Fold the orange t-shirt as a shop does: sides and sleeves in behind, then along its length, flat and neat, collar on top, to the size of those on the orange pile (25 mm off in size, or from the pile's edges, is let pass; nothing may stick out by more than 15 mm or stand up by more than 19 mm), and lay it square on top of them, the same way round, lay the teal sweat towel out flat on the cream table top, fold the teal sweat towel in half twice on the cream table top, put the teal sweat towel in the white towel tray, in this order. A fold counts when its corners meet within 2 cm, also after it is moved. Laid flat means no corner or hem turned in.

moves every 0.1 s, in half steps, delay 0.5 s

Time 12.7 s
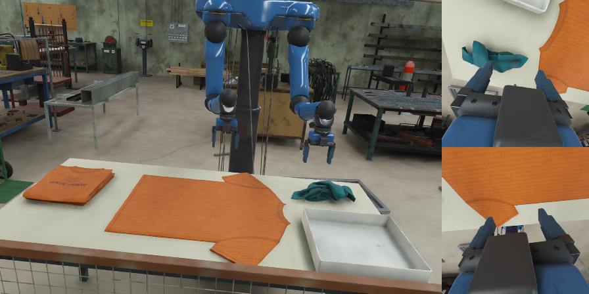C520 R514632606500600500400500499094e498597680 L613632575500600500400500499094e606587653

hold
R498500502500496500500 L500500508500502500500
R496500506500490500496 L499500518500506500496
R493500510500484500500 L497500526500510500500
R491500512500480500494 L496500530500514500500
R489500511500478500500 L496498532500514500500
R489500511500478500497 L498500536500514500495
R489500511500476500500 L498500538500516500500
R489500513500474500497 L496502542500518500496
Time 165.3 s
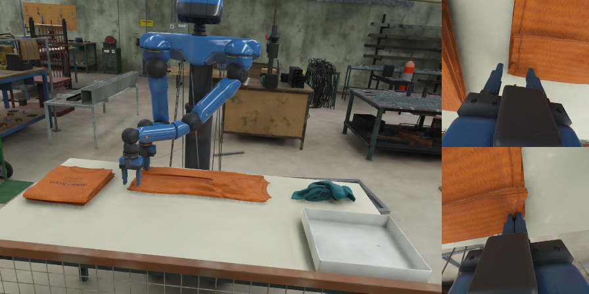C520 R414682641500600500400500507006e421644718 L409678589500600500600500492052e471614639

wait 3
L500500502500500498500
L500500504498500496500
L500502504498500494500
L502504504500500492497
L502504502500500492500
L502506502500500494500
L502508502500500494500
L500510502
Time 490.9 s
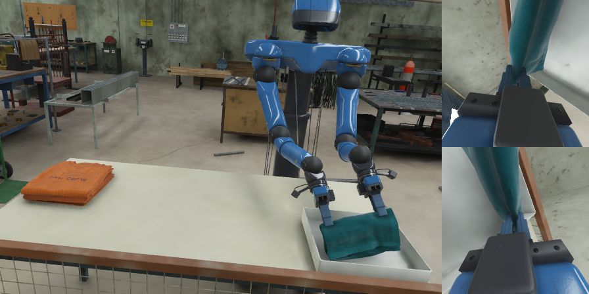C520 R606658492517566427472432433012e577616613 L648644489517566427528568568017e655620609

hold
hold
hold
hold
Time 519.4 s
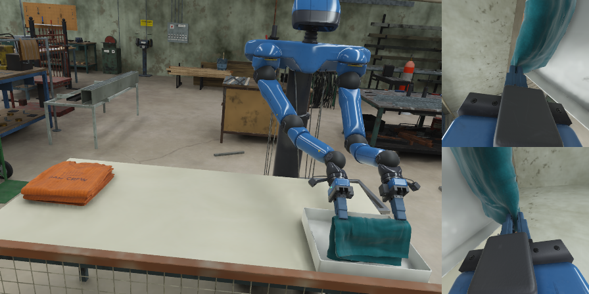C520 R611645482494557418496418443012e588600605 L658641480494559419504581559004e666619607

R503526548506502500500 L503526550506500500500
R501530544508502500500 L503530548510500500500
R503534542512500500500 L503536544512500500500
R503536538514500500500 L503540540512500498500
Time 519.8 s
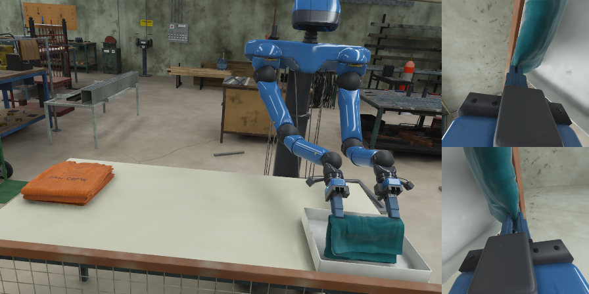C520 R612650495494558419496419442012e586618618 L659646493494560420504580560004e666630618

R503538532514500498500 L503542538514500498500
R501538526512500498500 L503538532512500500500
R500524516508500500500 L501524518508500500500
hold
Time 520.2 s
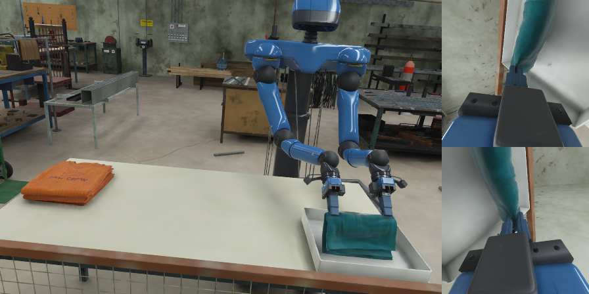C520 R612656505494563423496422437012e585625625 L659652504494565424504576565004e667635626

L500500500
hold
R498496498 L500496498
R498482494494500500500 L498482488494500500500
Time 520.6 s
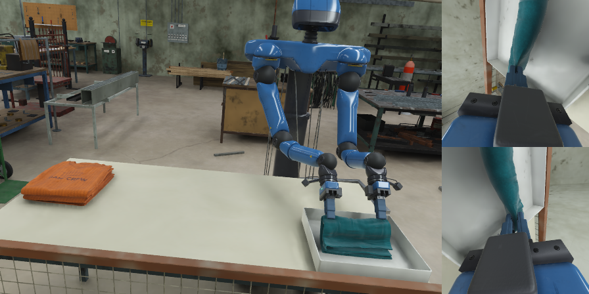C520 R613664512494570429495429430012e584627627 L660661511494571430505570571004e667637630

R498468488490500500500 L495468476488500500500
R496464484486500500500 L495460470486500500500
R493462480486500500500 L493462466488500502500
R493466480488500500500 L491466464488500502500
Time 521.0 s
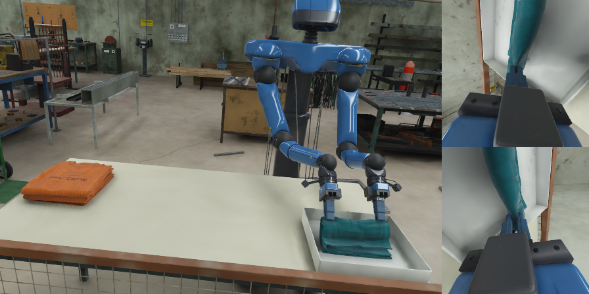C520 R613664512494570429495429430012e585627627 L660661511495572431505570572004e667637630

R493470480490500500500 L491468466490500500500
R496484488 L495480480
R498494496
R500498500498500500500 L500500500
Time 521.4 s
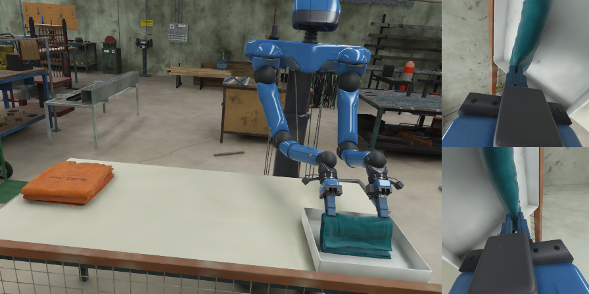C520 R612657508494564423496423436012e584627627 L659653505494565425504576565004e667635626

L500500502498500500500
hold
hold
hold
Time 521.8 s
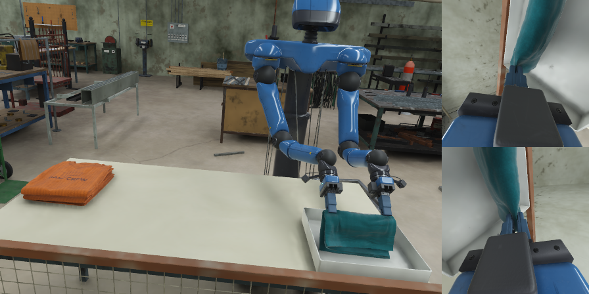C520 R611653505494560421496420440012e584626626 L658649500494562422504578562004e666633623

hold
hold
hold
R500506504502500500500 L500508500
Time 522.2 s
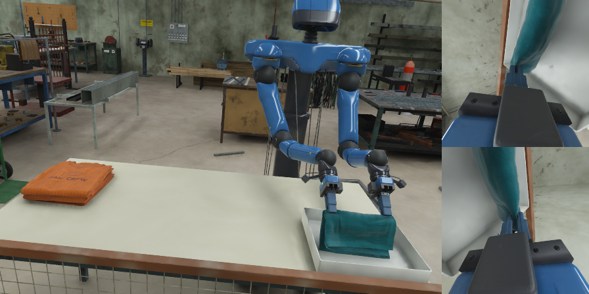C520 R611653505494560420496420440012e584626626 L658649500494562421504579561004e666633623

R500512510504500500500 L500516504
R500518514504500500500 L500520512502500500500
R501522518504500500500 L501522518504500500500
R503524520506500500500 L501524524506500500500
R503524520510500500500 L503528528508500500500
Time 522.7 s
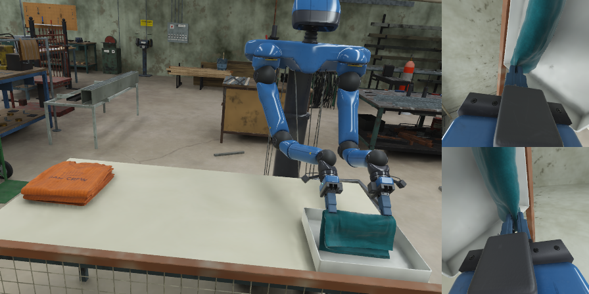C520 R611653506494560420496420440012e584626626 L658650500494562421504579561004e666633623

R501526518512500500500 L503530528510500500500
R500530516514500500500 L503532528514500500500
R500534516516500498500 L501536528516500498500
R500532514516500498500 L501534524516500498500
